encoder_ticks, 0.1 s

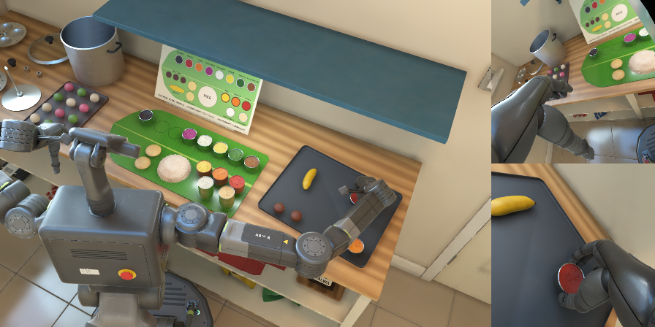R joints 97 106 -92 65 118 -58 -46, 307 -751 43, 1 0 -100, 100 -7 1, 48, tips 15 15 124, 24 78 126, 6 78 125, -10 40 60, -21 40 55. L joints 154 49 -65 135 126 -107 94, 223 156 325, 0 0 -100, -100 0 0, 96, tips 15 12 123, 21 -106 124, 4 -106 125, -13 -107 122, -28 -104 102. Torso joints 183. Base. Camera -517 -369 1307, 60 1 -80, 5 -100 3
3156,3253,1000,2784,3395,1390,1526,48,15,15,124,24,78,126,6,78,125,-10,40,60,-21,40,55,3795,2610,1309,3588,3487,832,3120,96,15,12,123,21,-106,124,4,-106,125,-13,-107,122,-28,-104,102,183,0,0,2048

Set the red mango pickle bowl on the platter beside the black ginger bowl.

3149,3253,1048,2784,3369,1355,1545,33,15,29,122,23,73,125,6,72,124,-10,41,57,-21,39,53,3795,2610,1309,3588,3487,832,3120,96,15,12,123,21,-106,124,4,-106,125,-13,-107,122,-28,-104,102,183,0,0,2048
